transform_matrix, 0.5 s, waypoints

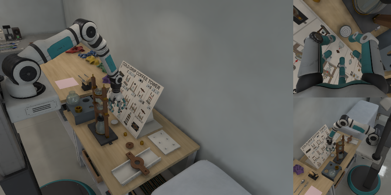R 585 140 141, 0 0 -100, 9 100 0, 66, tips 0 -41 147, 38 -13 147, 24 33 146, -24 33 147, -39 -13 147. Base. Camera 20 -925 1012, 52 66 -54, 81 -59 6
matrix: -0.996 0.092 -0.001 0.585 0.092 0.996 0.002 0.140 0.001 0.002 -1.000 0.141; gripper: 0.066; thumb: 0.000 -0.041 0.147; index: 0.038 -0.013 0.147; middle: 0.024 0.033 0.146; ring: -0.024 0.033 0.147; little: -0.039 -0.013 0.147
base: 0.000 0.000 0.000

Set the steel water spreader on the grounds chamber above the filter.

matrix: -0.996 0.093 0.004 0.563 0.093 0.996 0.003 0.140 -0.004 0.003 -1.000 0.025; thumb: 0.000 -0.040 0.147; index: 0.038 -0.012 0.147; middle: 0.024 0.032 0.146; ring: -0.023 0.032 0.147; little: -0.039 -0.012 0.147
